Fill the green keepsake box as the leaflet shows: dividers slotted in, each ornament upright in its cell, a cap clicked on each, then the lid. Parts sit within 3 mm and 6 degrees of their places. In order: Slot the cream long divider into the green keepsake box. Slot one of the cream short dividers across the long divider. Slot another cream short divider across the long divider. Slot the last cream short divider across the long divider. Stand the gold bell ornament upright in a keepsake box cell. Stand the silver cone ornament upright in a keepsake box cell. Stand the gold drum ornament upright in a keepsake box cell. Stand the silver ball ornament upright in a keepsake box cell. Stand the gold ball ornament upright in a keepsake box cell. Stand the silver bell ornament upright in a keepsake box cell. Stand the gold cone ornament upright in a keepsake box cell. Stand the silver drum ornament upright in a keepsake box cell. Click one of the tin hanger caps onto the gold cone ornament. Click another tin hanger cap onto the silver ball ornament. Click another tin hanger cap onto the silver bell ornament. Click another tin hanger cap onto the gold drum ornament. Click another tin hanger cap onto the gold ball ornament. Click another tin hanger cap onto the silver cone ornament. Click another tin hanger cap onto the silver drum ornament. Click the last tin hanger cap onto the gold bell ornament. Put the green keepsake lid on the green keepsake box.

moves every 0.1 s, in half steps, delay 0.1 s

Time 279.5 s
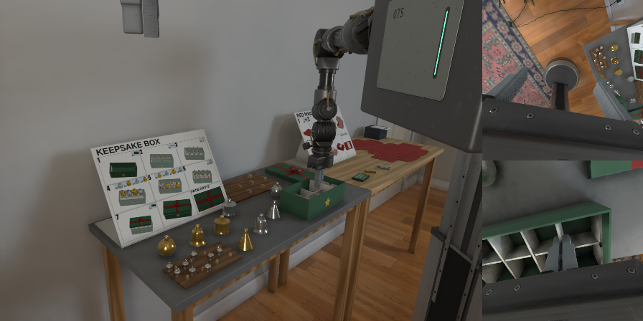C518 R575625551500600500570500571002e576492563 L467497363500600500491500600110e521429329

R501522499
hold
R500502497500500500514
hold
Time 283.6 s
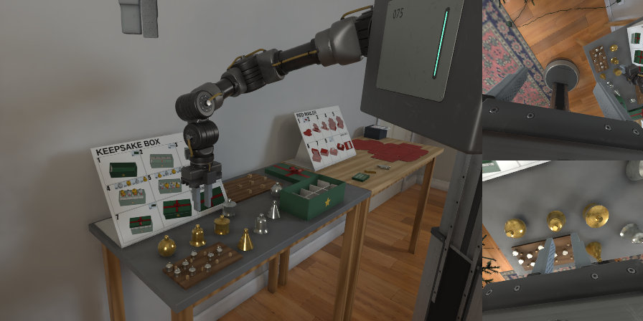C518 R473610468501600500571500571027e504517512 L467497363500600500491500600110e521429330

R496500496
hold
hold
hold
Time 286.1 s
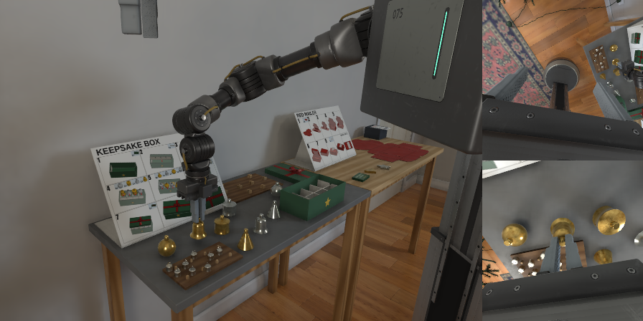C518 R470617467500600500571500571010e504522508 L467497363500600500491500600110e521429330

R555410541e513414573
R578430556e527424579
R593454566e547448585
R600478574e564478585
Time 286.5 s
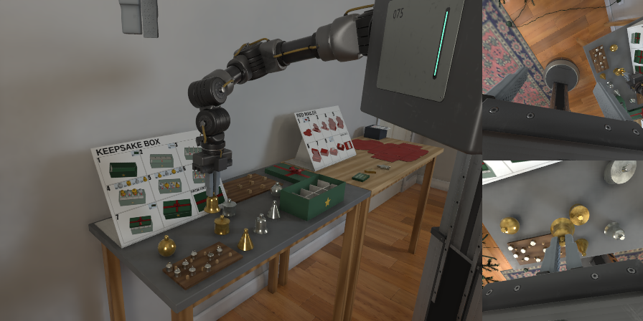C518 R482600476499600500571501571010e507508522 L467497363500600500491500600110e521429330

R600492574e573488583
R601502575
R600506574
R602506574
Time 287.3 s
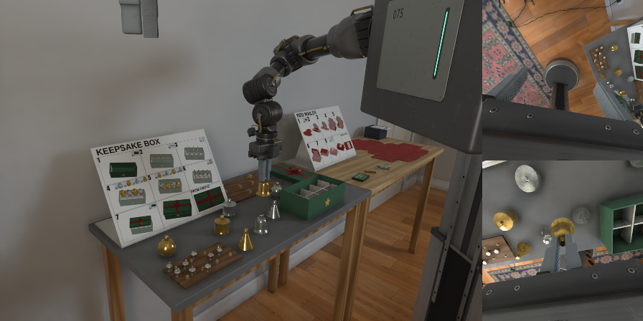C518 R521601505500600500571500571010e541502553 L467497363500600500491500600110e521429330

R598504572
R594504568
R585504561
R562502546
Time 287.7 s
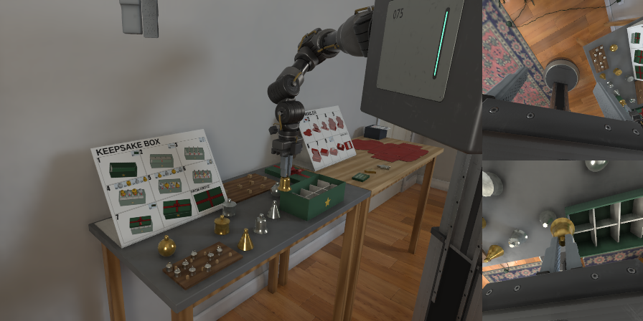C518 R541602520500600500571500571010e564495561 L467497363500600500491500600110e521429330

R540500528
R518500510
hold
hold
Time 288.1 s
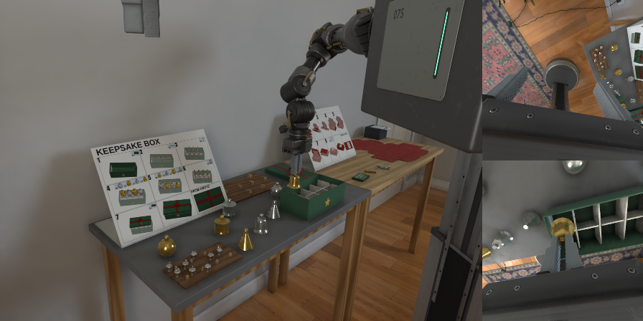C518 R548602525500600500571500571010e574490563 L467497363500600500491500600110e521429329

hold
hold
R501514501
R501532504
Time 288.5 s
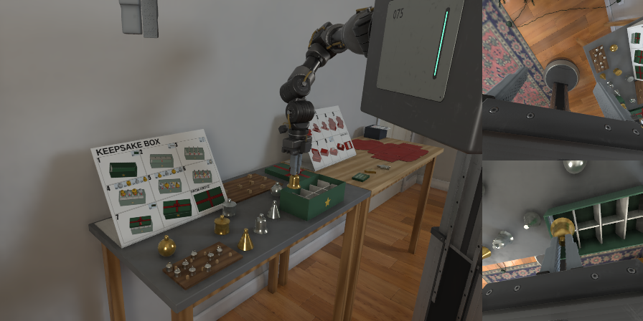C518 R548602525500600500571500571010e574490563 L467497363500600500491500600110e521429330

R501552501
R500564500
R500572497
R500568497
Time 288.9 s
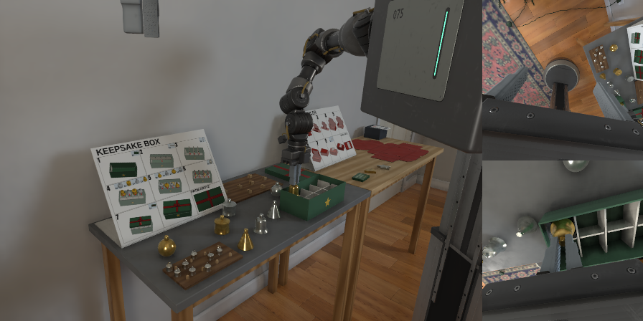C518 R548614526500600500571500571010e569495562 L467497363500600500491500600110e521429329

R503554497
R501536499
R501516499
R501504499500500500514
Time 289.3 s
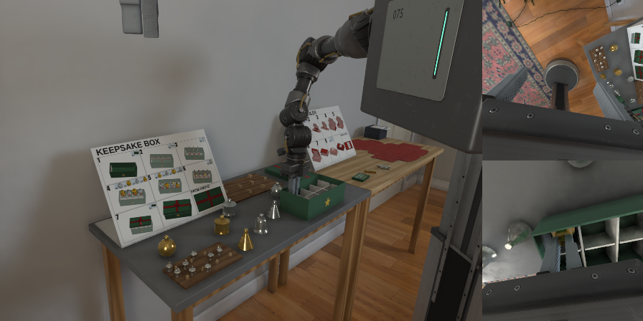C518 R548624526500600500571500571010e563502560 L467497363500600500491500600110e521429329

R501500499500500500510
hold
hold
hold
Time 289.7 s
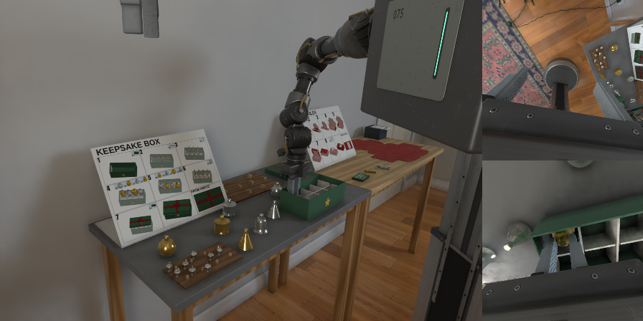C518 R548624526500600500571500571020e562502560 L467497363500600500491500600110e521429329

hold
R501486499
R500466497
R500436497
R493414493
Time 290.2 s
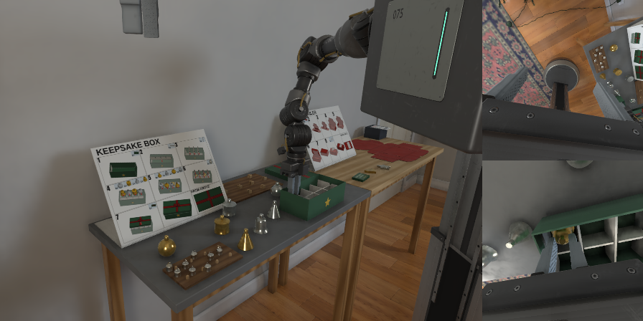C518 R548622526500600500571500571020e564501560 L467497363500600500491500600110e521429329

R471418475
R445440453500502500508
R427482440
R423516438e407546472
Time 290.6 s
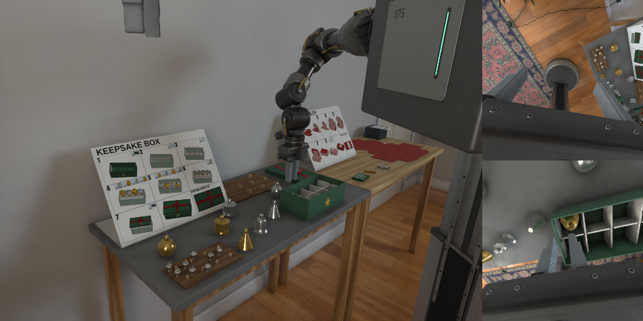C518 R542606521499600500571501570020e566495562 L468497363499600500491500600110e521429329

R439528453e420540471
R461518471e447522479
R486508485
hold
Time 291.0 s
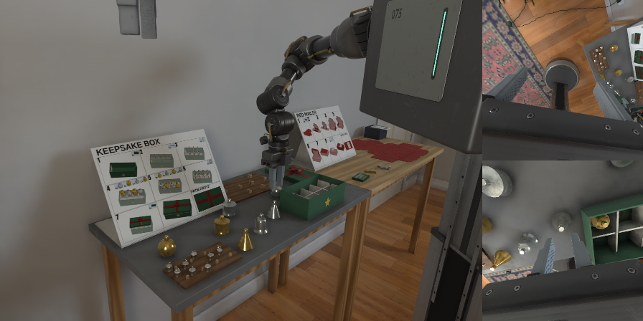C518 R530609513500600500571500570028e552502557 L467497363500600500491500600110e521429330

hold
hold
hold
R503512497
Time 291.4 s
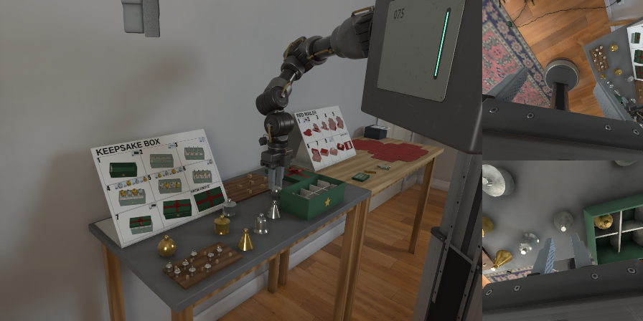C518 R529610512500600500571500570028e551503556 L468497363499600500491500600110e521429330

R506528497
R507552499
R503566500
R503560500
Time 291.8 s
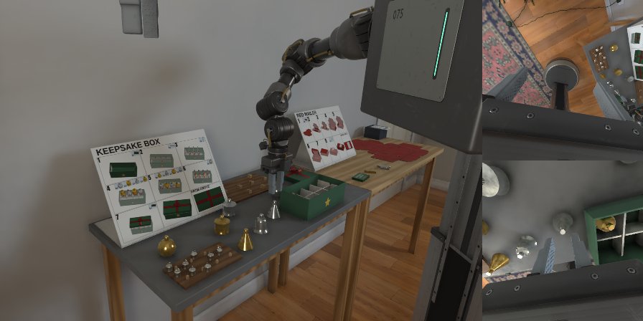C518 R530616512500600500571500570028e549506555 L467497363500600500491500600110e521429330

R501540501
R503518500
R504504499
hold
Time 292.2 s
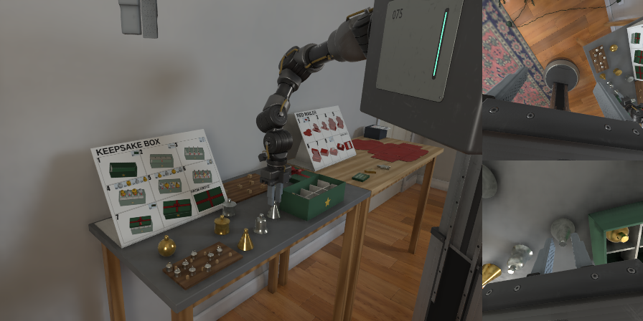C518 R530625512500600500571500570028e547511553 L467497363500600500491500600110e521429330

R501498499501500501471
hold
R500500497
hold
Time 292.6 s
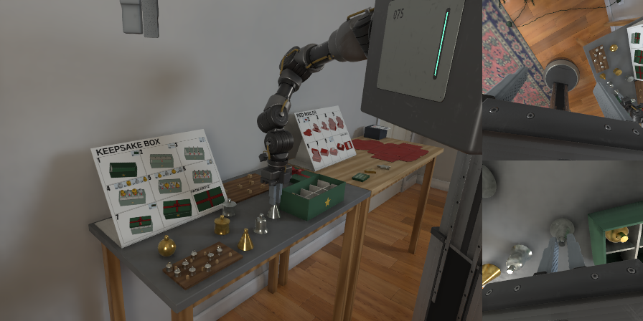C518 R530625512500600500571500570011e547511553 L467497363500600500491500600110e521429330

hold
hold
hold
hold
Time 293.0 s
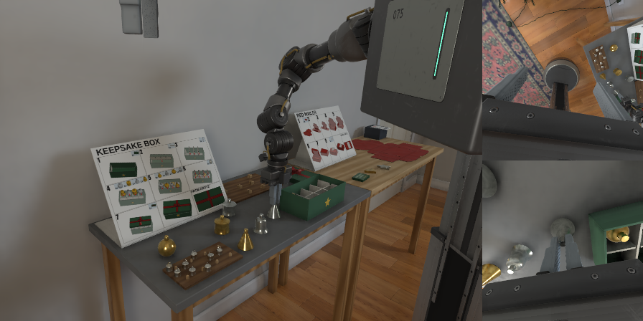C518 R530625512500600500571500570011e547511553 L467497363500600500491500600110e521429330

R503488500
R503470500
R501442499
R503418500
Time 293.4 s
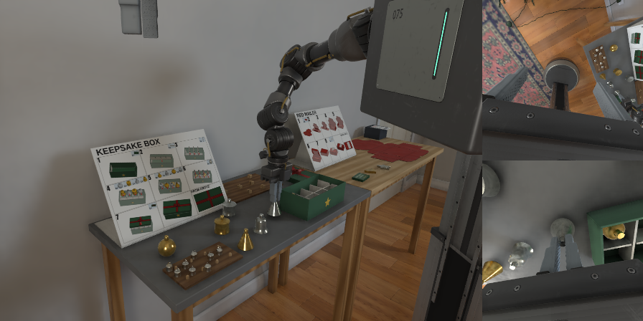C518 R530623512500600500571500570011e548509554 L467497363500600500491500600110e521429330

R510398505
R522394515
R544414535
R566442556
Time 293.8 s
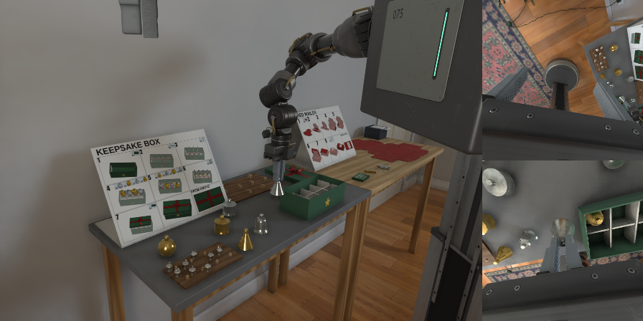C518 R532604513499600500571501570011e556499559 L467497363500600500491500600110e521429330

R581480569
R587508575
R583522570
R572522562e572466504
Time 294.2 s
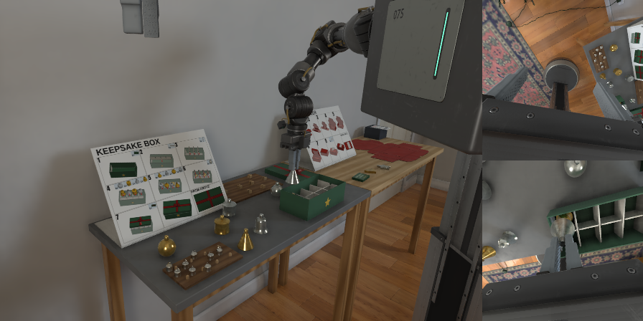C518 R548599528500600500571500570011e576489563 L467497363500600500491500600110e521429330

R551516543
R533510526
R518504510
hold
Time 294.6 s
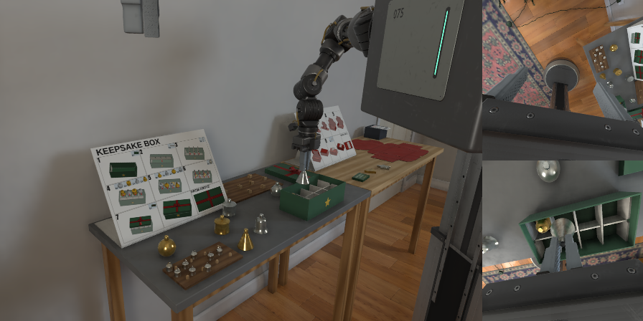C518 R558602536499600500571500570011e586484563 L467497363500600500491500600110e521429329

hold
hold
R499514501
R499530501
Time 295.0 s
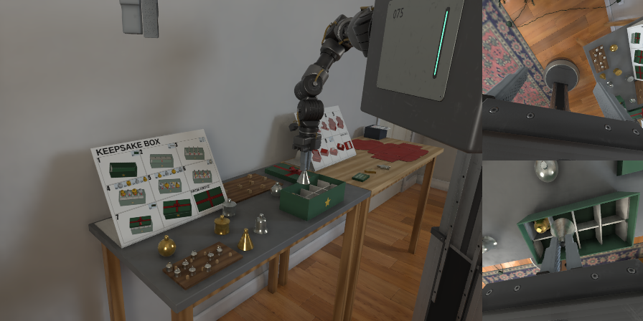C518 R558602536499600500571500570011e587483563 L467497363500600500491500600110e521429329

R500552500
R499566499500498500500
R501572499
R501568499
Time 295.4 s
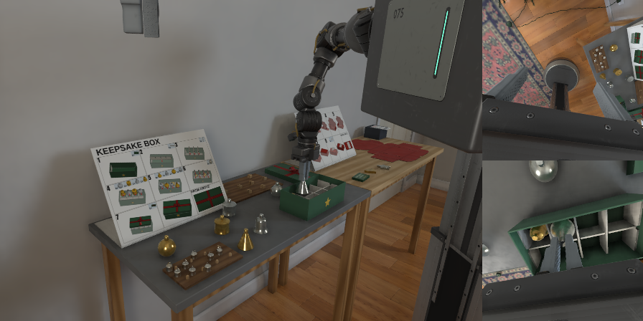C518 R558614537500600500571500571011e579489563 L467497363500600500491500600110e521429329

R501554499
R503536497
R501516499
R501504499500500500514
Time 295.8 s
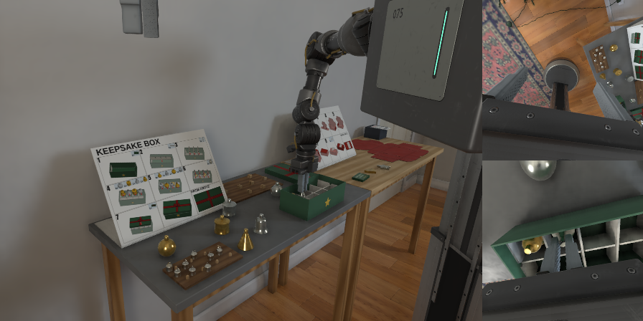C518 R558624537500600500571500571011e570496562 L467497363500600500491500600110e521429329

R501502499500500500510
hold
hold
hold
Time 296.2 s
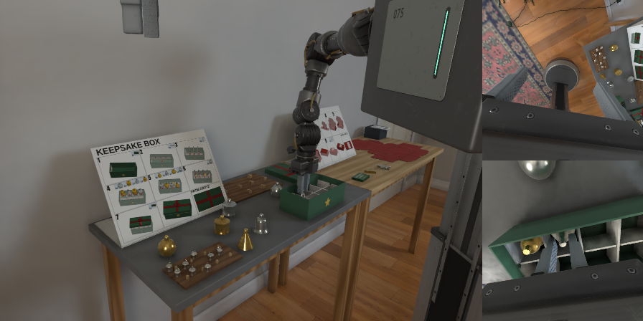C518 R558624537500600500571500571021e569497562 L467497363500600500491500600110e521429329

hold
hold
hold
R499486499
R499468499
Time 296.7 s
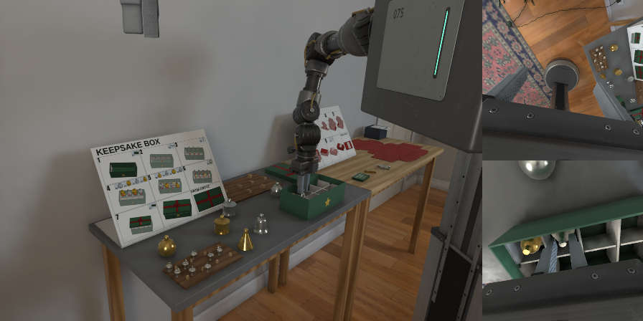C518 R558624537500600500571500571021e569497562 L467497363500600500491500600110e521429329

R501440499
R499416496
R486404485
R468410472500500500507
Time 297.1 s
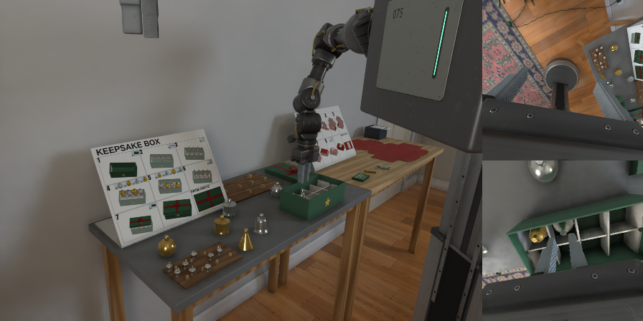C518 R557611537500600500571500571021e577490563 L467497363500600500491500600110e521429329

R442446453
R418484437
R403508426
R402512425
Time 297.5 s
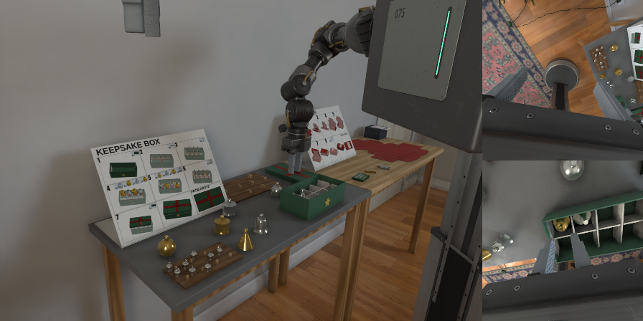C518 R547602528499600500571501571028e576489563 L468497363499600500491500600110e521429329

R405512425
R410512425
R410512425
R407510425
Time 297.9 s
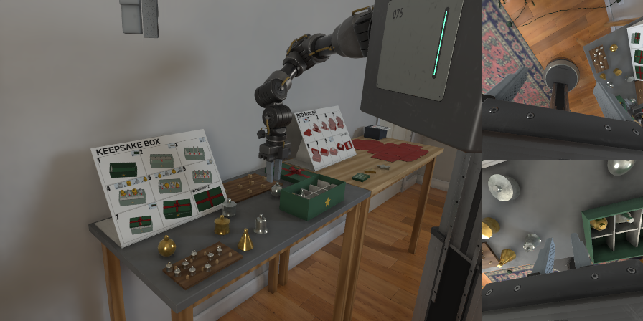C518 R525605512500600500571501571028e554500558 L467497363500600500491500600110e521429330

R406510426e394530440
R406512426
R409512427
R412512427
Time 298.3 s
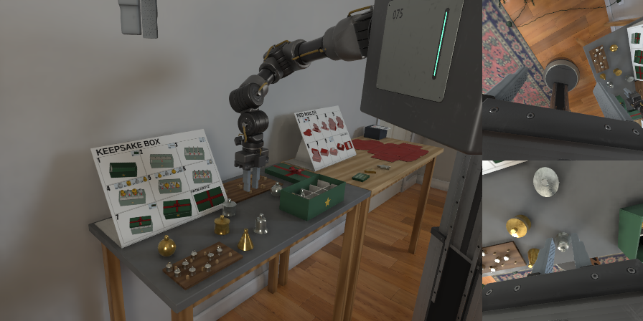C518 R506607498500600500571500571028e533507547 L467497363500600500491500600110e521429330

R416510431
R423508438
R445506456
R464504471
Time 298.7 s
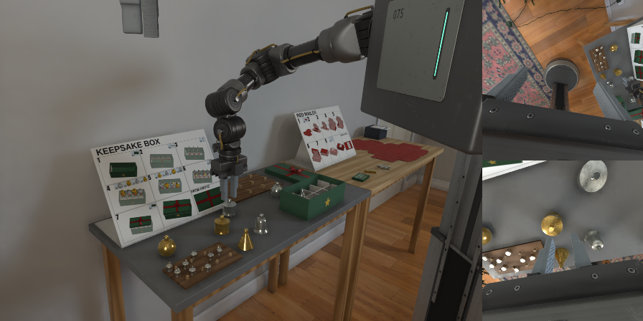C518 R489610485500600500571500571028e517511533 L467497363500600500491500600110e521429330

R485502487
hold
R503498500
hold
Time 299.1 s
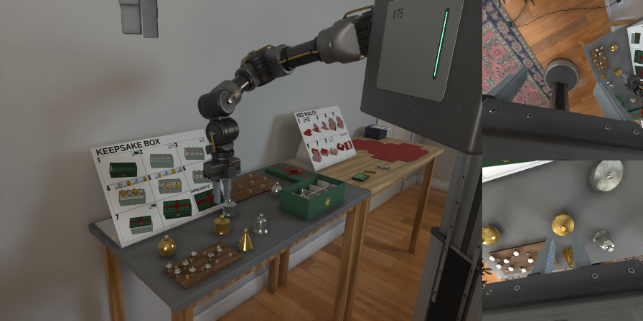C518 R486610482500600500571500571028e514512528 L467497363500600500491500600110e521429330

hold
R501514499
R501530499
R504554499
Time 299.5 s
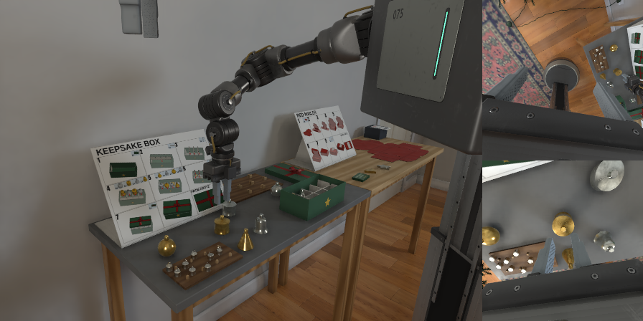C518 R486612482500600500571500571028e514513528 L467497363500600500491500600110e521429330

R503566500
R503558500
R503538500e496514487
R501518499e496504493
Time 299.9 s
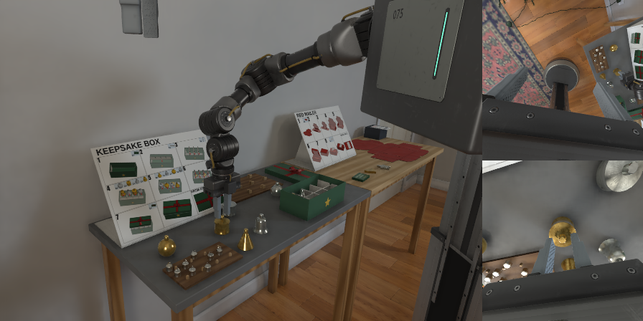C518 R486624482500600500571500571028e514520525 L467497363500600500491500600110e521429330

hold
hold
R501498499500500500472
hold
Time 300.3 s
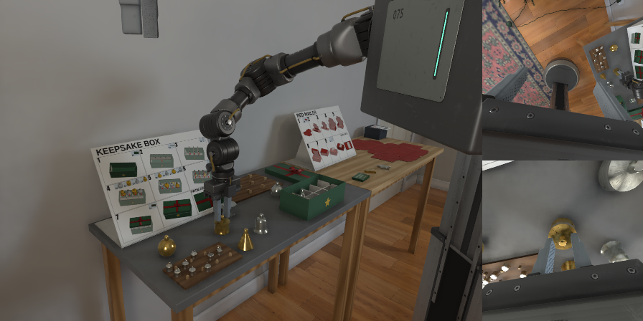C518 R486625482500600500571500571028e514520524 L467497363500600500491500600110e521429330

hold
L503500497
hold
hold
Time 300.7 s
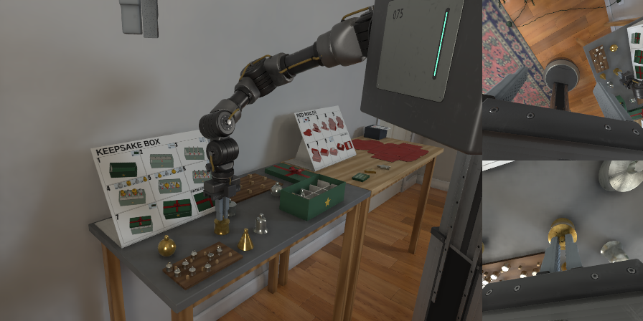C518 R486625482500600500571500571010e514520524 L467497363500600500491500600110e521429330

hold
R503500500
hold
hold
R504500502
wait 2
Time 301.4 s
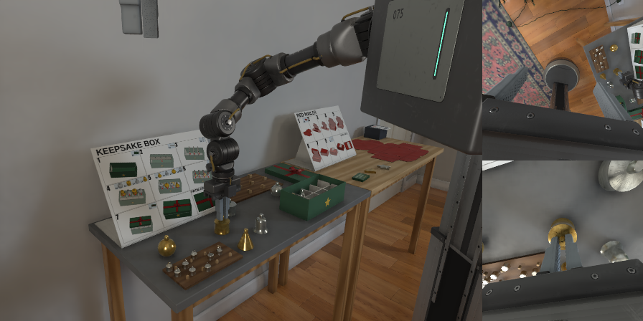C518 R486625482500600500571500571010e514520524 L467497363500600500491500600110e521429330

hold
R503486500
R503468500
R504438502
R511414506
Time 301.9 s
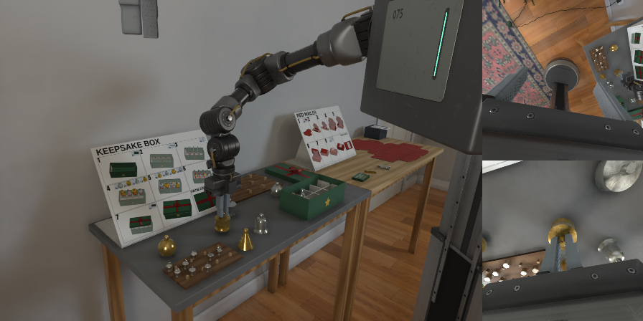C518 R487621482500600500571500571010e514519526 L467497363500600500491500600110e521429330

R524398516
R542398530
R562414546
R577436559
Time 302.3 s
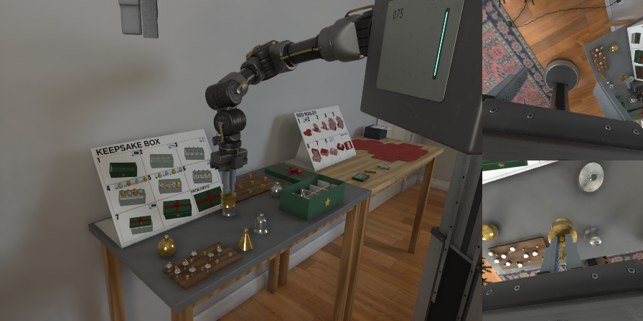C518 R491604486499600500571501571010e518508534 L467497363500600500491500600110e521429330

R590464569
R597484574
R598500575
R598508575
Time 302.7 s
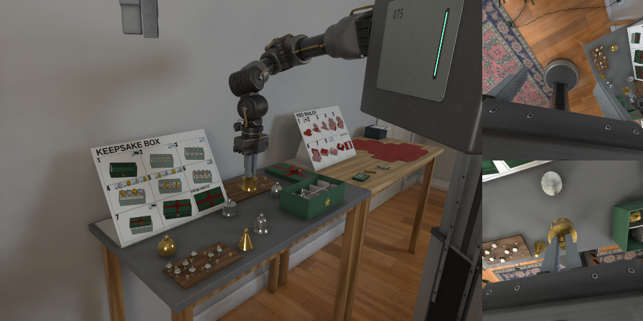C518 R510595501500600500571500571010e533502548 L467497363500600500491500600110e521429330

R595510572
R597510574
R597510574
R598510575
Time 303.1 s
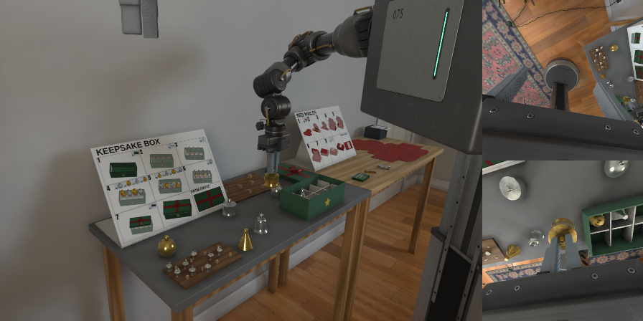C518 R529597516500600500571500571010e555498559 L467497363500600500491500600110e521429330

R595510572
R595510572
R597510574e600450507
R595510572e595456501
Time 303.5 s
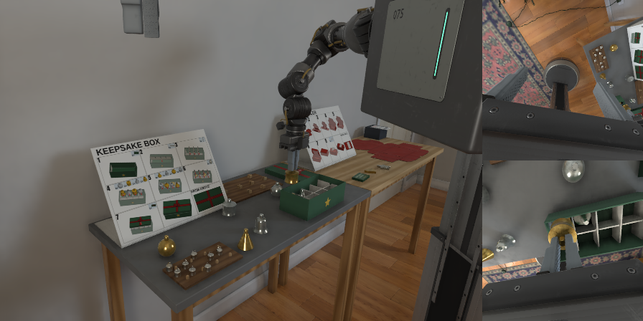C518 R548600531500600500571500571010e576488563 L467497363500600500491500600110e521429330

R589508568
R582508560
R562506546
R537502528
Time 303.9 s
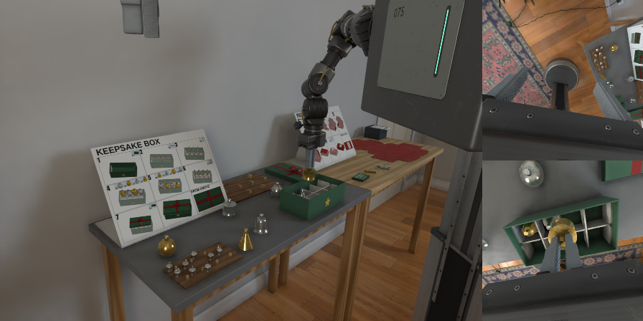C518 R566602544500600500571500571010e593480563 L468497363500600500491500600110e520429329

R517500512
R506500503
hold
hold
hold
